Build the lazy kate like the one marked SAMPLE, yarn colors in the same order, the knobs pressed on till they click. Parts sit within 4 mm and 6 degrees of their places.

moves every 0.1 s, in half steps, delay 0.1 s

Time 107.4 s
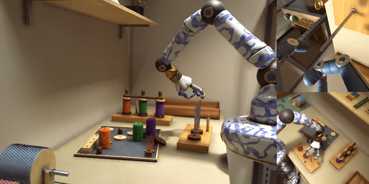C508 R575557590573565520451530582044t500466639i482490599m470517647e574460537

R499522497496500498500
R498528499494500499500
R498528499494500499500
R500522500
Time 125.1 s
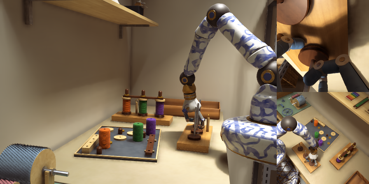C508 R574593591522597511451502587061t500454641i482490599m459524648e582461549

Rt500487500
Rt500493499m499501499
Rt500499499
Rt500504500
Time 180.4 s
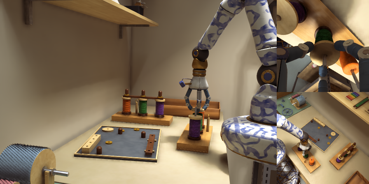C508 R570565566501600501510499600049t500473646i527516646m467520646e605440525

R500512500m516495496
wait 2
Rt500503499i489497497m512496497
Rt500501500i496499499m504499499
Rt500499500i501500500m499500500
Ri501501500m499501500
Rt500498500i502501500m499501500
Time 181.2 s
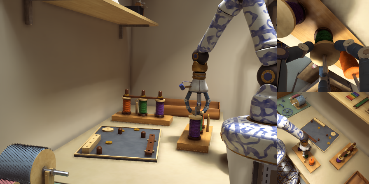C508 R570568566501600501510499600051t500472646i528516646m465520646e603441527

Rt500497500i502502500m499501500
Rt500492500i505503500m495503500
Rt500488500i507504500m493504500
Rt500489500m494503500
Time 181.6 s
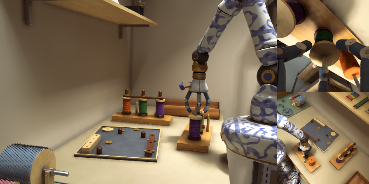C508 R570568566501600501510499600059t500467646i531519647m463522646e603441527

Rm498501500
R500496500m501499500
R500482500m503498500
R500464500m504497500
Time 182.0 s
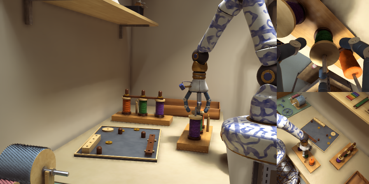C508 R570567566501600501510499600071t500458646i536521646m459524646e603441527

R500440500m504497500
R503424499m503498500
R503424499
R500434500
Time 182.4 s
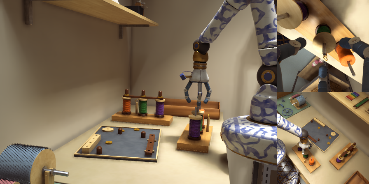C508 R570554566500600501510499600068t500458646i536521646m463521646e609438520

R500454500
R500470500
R500486500
hold
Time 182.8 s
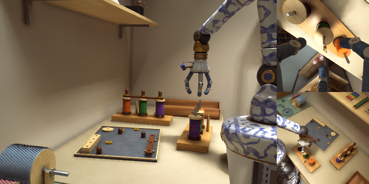C508 R570545566501600501510499600068t500458646i536521646m463521646e614436515

hold
hold
Rt500506500i496497500m504498500
Rt500503502
Rt500505501
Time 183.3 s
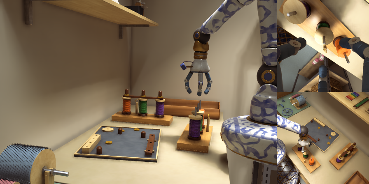C508 R570545566501600501510499600067t500459646i536521646m464521646e615436515

Rt500512496i496498500m504498500
Rt500512497i496498500m504498500
Rt500512496i496498500m504498500
Rt500511495i496498500m504498500
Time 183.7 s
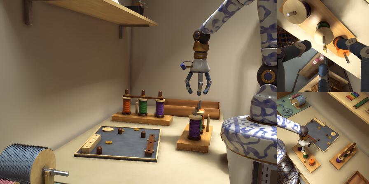C508 R570545566501600501510499600052t500471645i531518647m469518647e615436515

Rt500511495i497498500m504498500
Rt500510496m503498500
Rt500507497
Rt500507498
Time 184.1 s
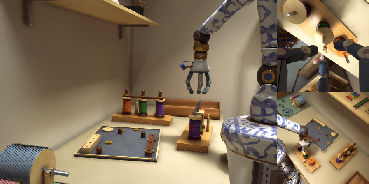C508 R570545566501600501510499600037t500483640i527516646m473516646e615436515

Rt500507497
R497500501t500506498
R481506505502498501500t500506497
R460514511505494502500t500506498
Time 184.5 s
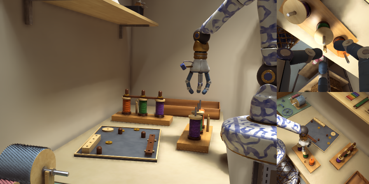C508 R570545566501600501510499600031t500491637i527515646m474515646e614436515

R436526518508490501500t500506498
R416532522512488503500t500506498
R406536524511488505500t500506497
R404536525513486506500t500506497
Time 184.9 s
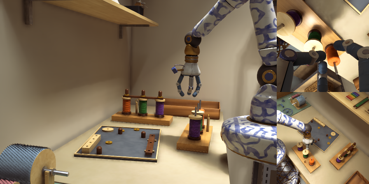C508 R558550569499600506504494600026t500499634i527515646m474515646e606439521

R402538525513486506500t500506497
R402538525513486506500t500506497e435534535
R402538525514486504500t500507493e434538530
R401536527515486505500t500507494
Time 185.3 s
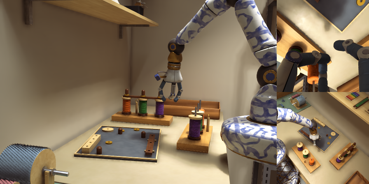C508 R535559575495599515493485599029t500507630i527515646m474515646e588447530

R401538527515486505500t500507494
R401536527514488504500t500507494
R401536527514488504500t500507494
R401538527514486504500t500506494
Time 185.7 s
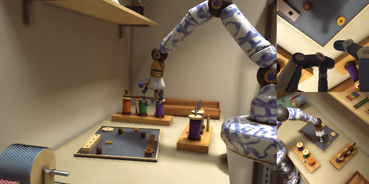C508 R517566580492597522486477596035t500515623i527515646m474515646e577455532

R404538525515486505500t500506493
R401538527515486505500t500506493
R401536527516486503500t500505494
R403536527514486502500t500502497
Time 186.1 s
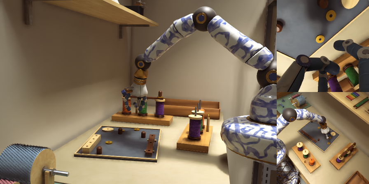C508 R493575587488594532476466591040t500523614i527515646m474515646e560473534

R404536525514488502500
R404536525514488502500
R413532523514488502500t500500499
R429526521512490503500
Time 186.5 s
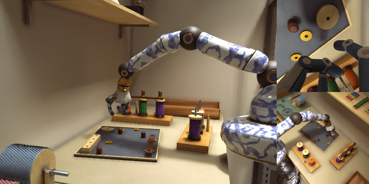C508 R476582592485591538469459586041t500524612i527515646m474515646e551489535

R450518515510492502500t500500499
R467512510t500500498
R483506504504498502500
Rt500501498
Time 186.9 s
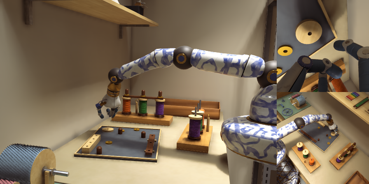C508 R464586595483589543465454582041t500525611i527515646m474515646e547507536

Rt500501498
Rt500501497
R499502502
R499520502
